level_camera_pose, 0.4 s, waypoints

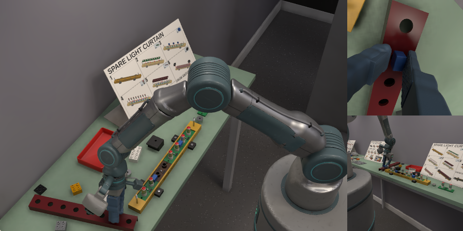R -189 1235 763, -6 95 -30, -22 -30 -93, 21. Base. Camera 1276, 0 71 70, 100 0 0
R453809441494595470478470407021 B500500500

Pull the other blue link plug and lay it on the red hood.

R453803442495595470481470407021
